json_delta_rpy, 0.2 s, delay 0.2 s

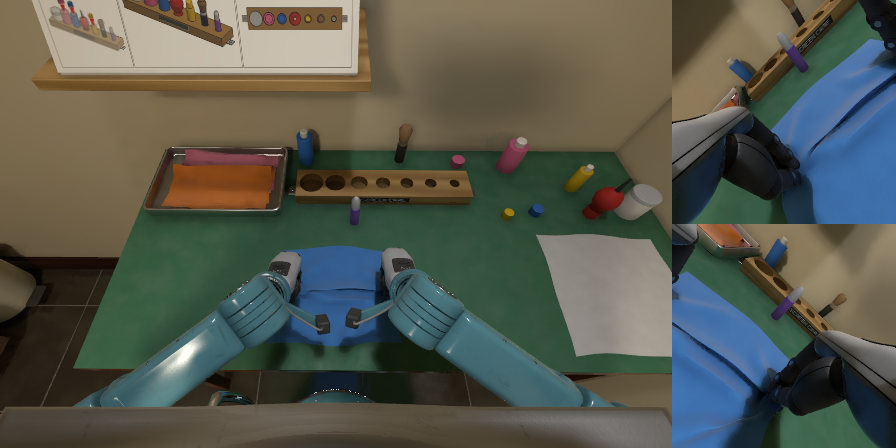R 359 -98 793, 2 0 -100, 100 -6 2, 0, tips 15 42 123, 22 47 125, 8 51 125. L 359 82 776, 0 -1 -100, -100 3 0, 0, tips 15 -33 124, 21 -47 125, 5 -51 123. Base. Head 0 57. Camera 133 0 1362, 54 0 -84, 0 -100 0

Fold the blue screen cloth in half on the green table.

{"left": {"position": {"x": 0.6, "y": -0.2, "z": 4.6}, "thumb": {"thumb_x": 0.0, "thumb_y": -1.4, "thumb_z": -0.4}}}
